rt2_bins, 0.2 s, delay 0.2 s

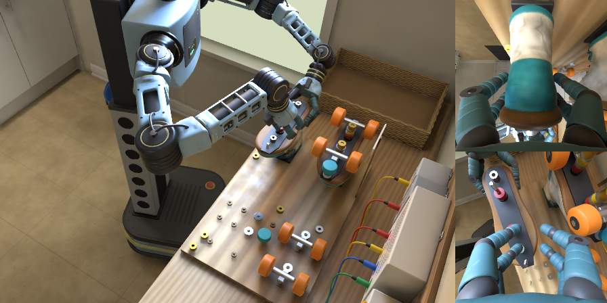R 442 -211 262, 27 33 -91, 78 -63 0, 28, tips 19 -22 131, 19 22 131, -19 22 131, -19 -22 131. L 466 -51 155, -28 -77 -57, 94 -34 0, 66, tips 19 41 131, 19 -41 131, -19 -42 131, -19 42 131. Base. Camera 418 -1084 1118, -11 65 -75, 98 19 2

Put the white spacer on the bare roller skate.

0 138 98 102 126 131 88 192 128 128 128 128 128 128 128 128 128 128 128 128 128 128 128 128 128 128 137 128 128 128 128 128 128 128 128 128 128 128 128 128 128 128
